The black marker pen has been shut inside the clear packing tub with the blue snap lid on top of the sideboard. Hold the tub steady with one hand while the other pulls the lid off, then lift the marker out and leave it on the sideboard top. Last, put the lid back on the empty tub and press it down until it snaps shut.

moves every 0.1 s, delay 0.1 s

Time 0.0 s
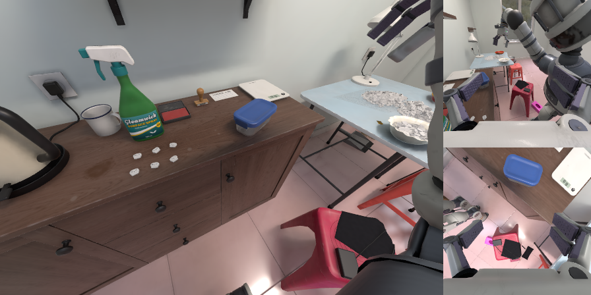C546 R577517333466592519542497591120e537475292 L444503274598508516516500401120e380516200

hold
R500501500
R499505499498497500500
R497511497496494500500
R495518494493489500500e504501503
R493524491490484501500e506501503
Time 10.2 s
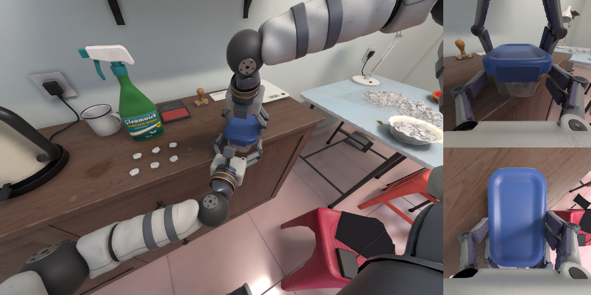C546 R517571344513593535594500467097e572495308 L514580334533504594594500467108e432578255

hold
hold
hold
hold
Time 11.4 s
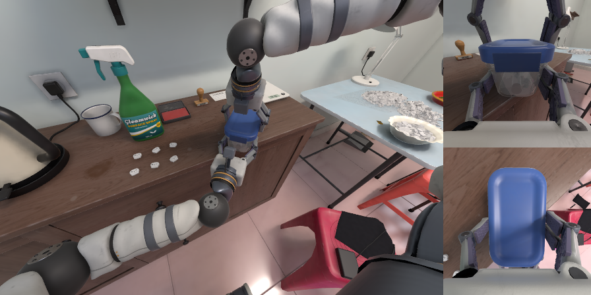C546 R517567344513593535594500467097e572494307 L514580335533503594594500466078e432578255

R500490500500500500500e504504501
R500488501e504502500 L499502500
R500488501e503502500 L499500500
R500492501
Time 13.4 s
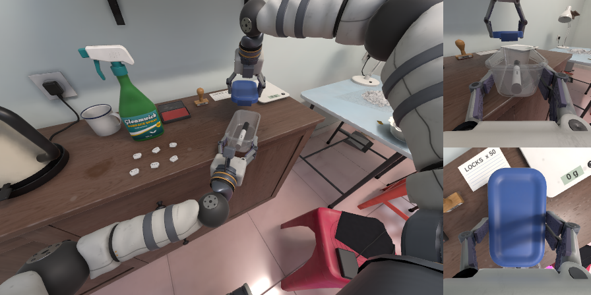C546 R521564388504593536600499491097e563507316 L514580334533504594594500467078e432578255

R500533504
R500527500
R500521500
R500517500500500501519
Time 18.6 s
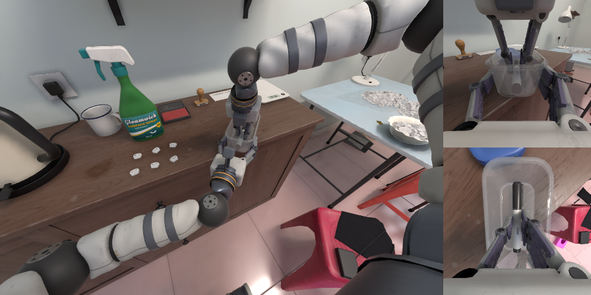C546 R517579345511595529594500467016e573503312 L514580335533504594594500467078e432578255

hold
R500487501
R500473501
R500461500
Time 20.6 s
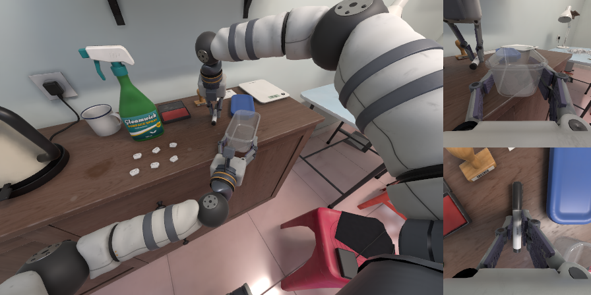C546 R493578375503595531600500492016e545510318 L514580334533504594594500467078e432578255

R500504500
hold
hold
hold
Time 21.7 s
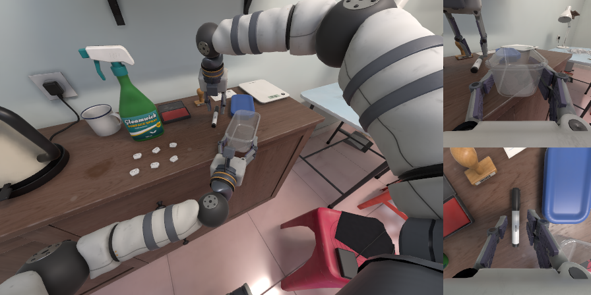C546 R495572375503595532600500493038e548508317 L514580335533503594594500467078e432578255

R546494523503500500540
R545500522503500499540
R540501520503500499540
R530501515502500499540
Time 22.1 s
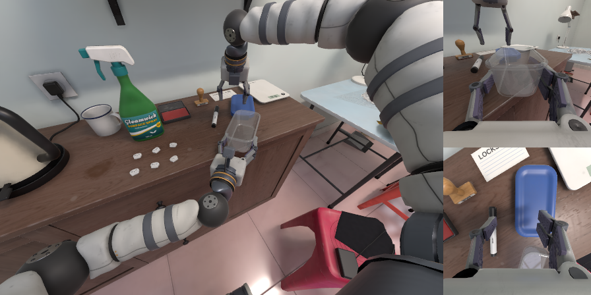C546 R512567384502594535600500493078e559507317 L514580334533504594594500467078e432578255

R520503510502500500534e514507500
R509502505e507506501
Re501502501
hold
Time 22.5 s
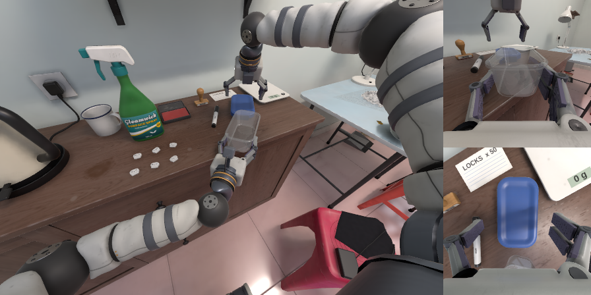C546 R521568388502593537600500493118e564509316 L514580334533504594594500467078e432578255

R500500500
hold
hold
hold
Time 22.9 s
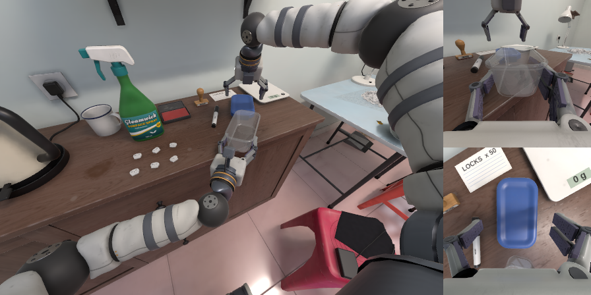C546 R521568389503593537600500493120e564509316 L514580335533504594594500467078e432578255

R500510502500501500500
R500521504
R500527505
R500524505
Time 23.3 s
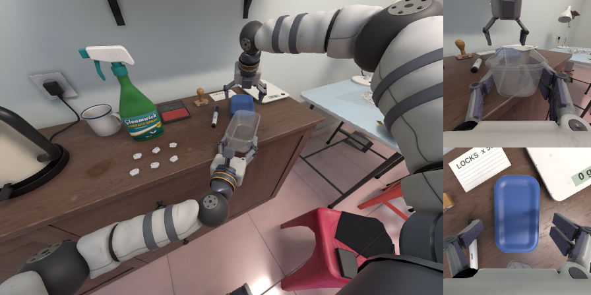C546 R521573390503593537600500492120e563511317 L514580334533504594594500467078e432578255

R500520504
R500515503
R500508502
R500503501
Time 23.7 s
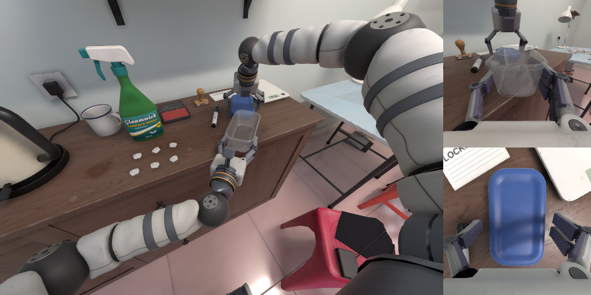C546 R521581391503593537600500492120e562514318 L514580334533504594594500467078e432578255

hold
R500500499500500500468
hold
hold
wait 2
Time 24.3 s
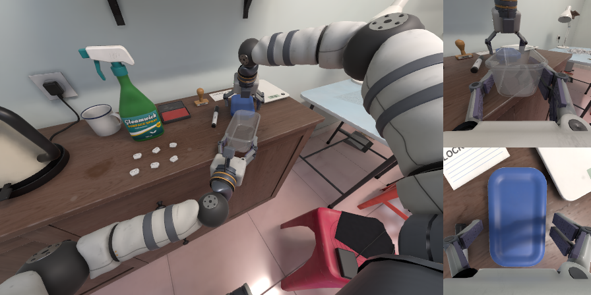C546 R521581391503593537600500492120e562515318 L514580335533504594594500467078e432578255

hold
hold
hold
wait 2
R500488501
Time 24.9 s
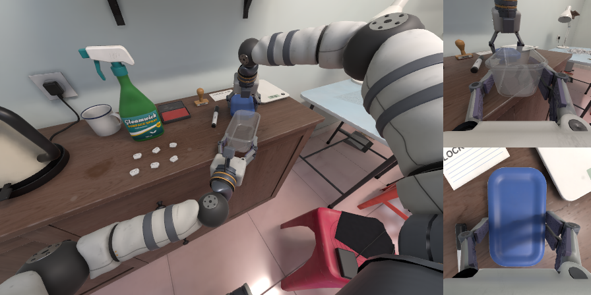C546 R521581391503593537600500492097e562515318 L514580335533504594594500467078e432578255

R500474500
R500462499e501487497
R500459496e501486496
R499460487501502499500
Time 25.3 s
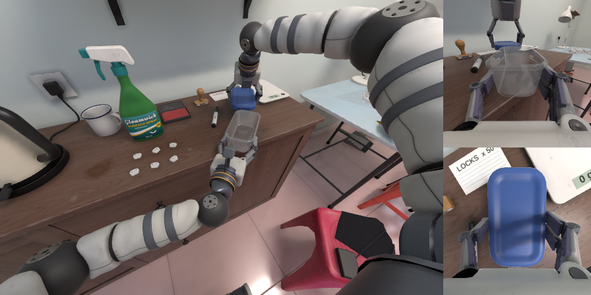C546 R521570391503593537600500492098e562511317 L514580335533504594594500467078e432578255

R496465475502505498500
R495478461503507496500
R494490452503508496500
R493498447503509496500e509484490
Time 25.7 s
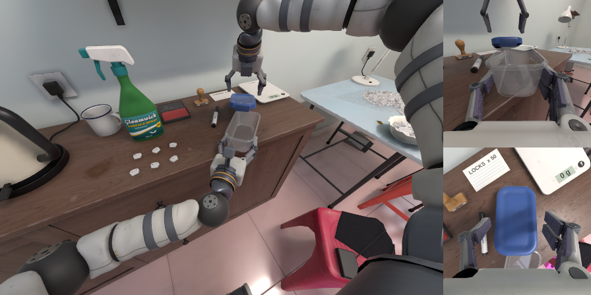C546 R520558380508591541599497485098e566503313 L514580335533504594594500467078e432578255

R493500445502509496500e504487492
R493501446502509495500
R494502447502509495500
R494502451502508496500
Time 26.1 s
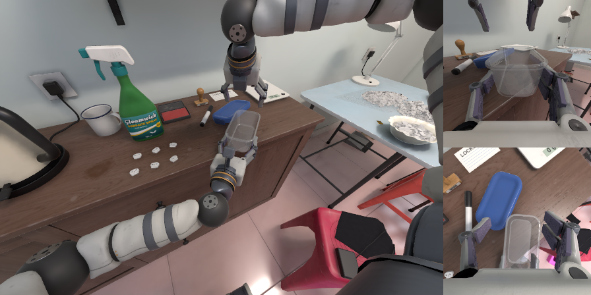C546 R517558358519588544596493473091e569496309 L514580335533504594594500467078e432578255

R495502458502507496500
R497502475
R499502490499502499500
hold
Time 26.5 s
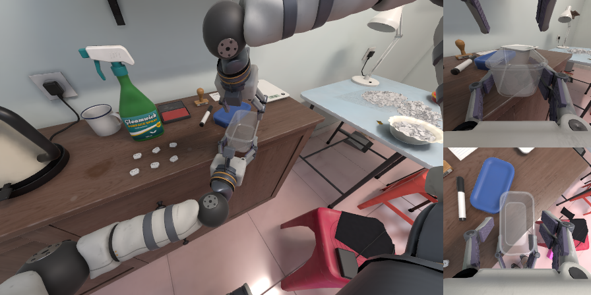C546 R515558345525585546594490466088e565491307 L514580335533504594594500467078e432578255

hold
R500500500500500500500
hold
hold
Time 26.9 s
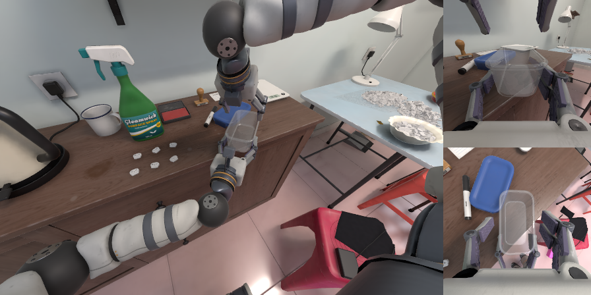C546 R515558345525586545593490466088e565491307 L514580334533504594594500467078e432578255

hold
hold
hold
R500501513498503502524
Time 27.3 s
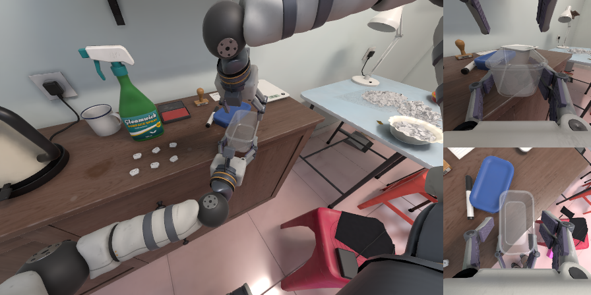C546 R515558345525586545593490466088e565491307 L514580334533504594594500467078e432578255

R499502527495506505500
R499504542493509507500
R498504551492511509500
R498504555491512510500e483523516
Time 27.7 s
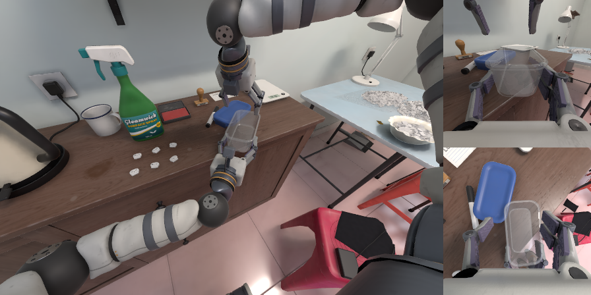C546 R515559356523590536590493458097e563493309 L514580334533504594594500467078e432578255

R498505556491512510500
R499510550493511509500
R498514543495509508500
R499515531497506506500
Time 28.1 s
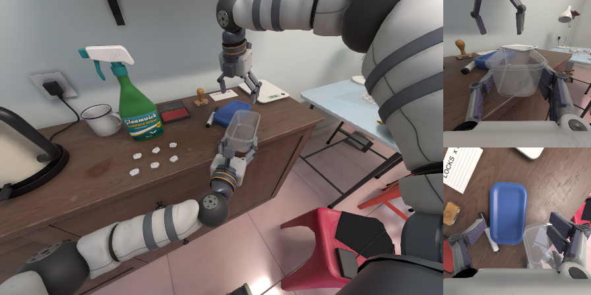C546 R515562377516597520583498444112e553503315 L514580334533504594594500467078e432578255

R499513522498504504500
R499507512
R499503504
hold
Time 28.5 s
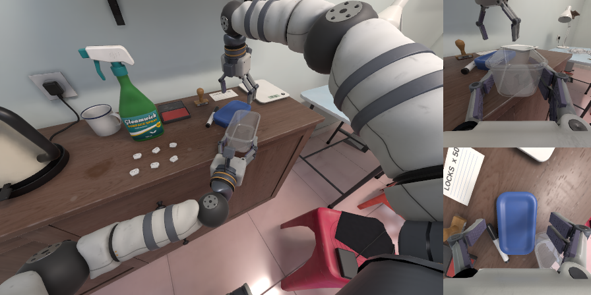C546 R514566384512598516580500440112e543512318 L514580334533504594594500467078e432578255

hold
hold
hold
R499509500
R499519500
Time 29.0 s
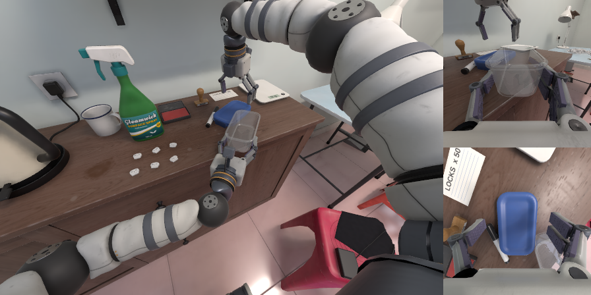C546 R514567384512598517580500440112e544511318 L514580335533504594594500467078e432578255

R500525500
R500524500
R500521500
R500519500
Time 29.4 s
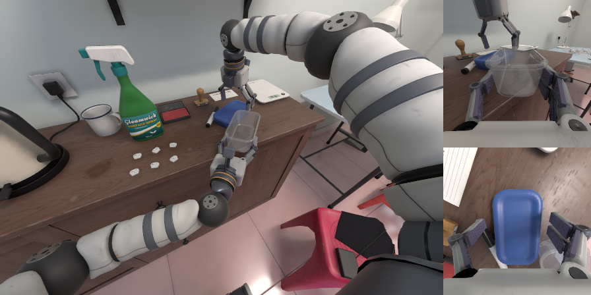C546 R514576384512598517580500440112e545514319 L514580334533504594594500467078e432578255

R500515500
R500511500
R500507500
hold
